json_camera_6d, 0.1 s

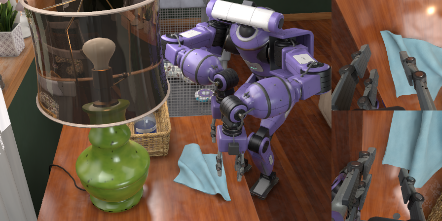R 216 101 1527, 2 84 54, -100 2 1, 50. L 217 204 1366, 3 84 54, -100 2 1, 50. Camera 1652, -2 -84 -54
{"right": {"position": [0.216, 0.101, 1.527], "rotation": [-0.002, 0.537, -0.844, -1.000, 0.018, 0.014], "gripper": 0.050}, "left": {"position": [0.217, 0.204, 1.366], "rotation": [0.000, 0.538, -0.843, -1.000, 0.021, 0.013], "gripper": 0.050}}

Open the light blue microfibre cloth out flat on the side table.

{"right": {"position": [0.216, 0.115, 1.536], "rotation": [-0.002, 0.537, -0.844, -1.000, 0.019, 0.014], "gripper": 0.050}, "left": {"position": [0.217, 0.218, 1.374], "rotation": [0.000, 0.538, -0.843, -1.000, 0.021, 0.013], "gripper": 0.050}}
